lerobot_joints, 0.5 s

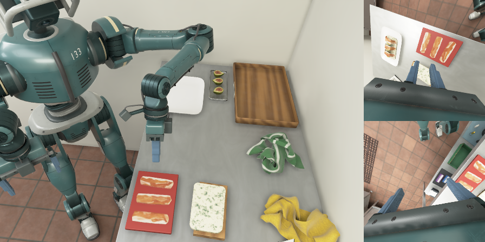R joints 104 53 -87 121 -75 98 -111, 369 -194 243, 0 0 -100, 0 100 0, 110. L joints 103 44 -93 110 -90 73 -58, 483 115 234, 31 -23 -92, -75 54 -38, 27. Torso joints 439. Base. Camera 914 -132 902, -54 42 -73, 59 80 3
{"right_j1.pos": 104.5, "right_j2.pos": 53.0, "right_j3.pos": -87.3, "right_j4.pos": 121.1, "right_j5.pos": -75.0, "right_j6.pos": 97.6, "right_j7.pos": -110.6, "right_grip.pos": 100, "left_j1.pos": 103.4, "left_j2.pos": 43.9, "left_j3.pos": -92.9, "left_j4.pos": 110.1, "left_j5.pos": -89.9, "left_j6.pos": 73.1, "left_j7.pos": -58.4, "left_grip.pos": 25, "t1.pos": 439.3, "forward.pos": 0.0, "left.pos": 0.0, "turn_left.pos": 0.0}

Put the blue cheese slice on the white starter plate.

{"right_j1.pos": 104.5, "right_j2.pos": 53.0, "right_j3.pos": -87.2, "right_j4.pos": 121.1, "right_j5.pos": -75.0, "right_j6.pos": 97.6, "right_j7.pos": -110.7, "right_grip.pos": 100, "left_j1.pos": 100.8, "left_j2.pos": 42.3, "left_j3.pos": -96.3, "left_j4.pos": 112.9, "left_j5.pos": -107.8, "left_j6.pos": 70.3, "left_j7.pos": -31.4, "left_grip.pos": 25, "t1.pos": 439.4, "forward.pos": -0.1, "left.pos": -0.2, "turn_left.pos": 0.0}
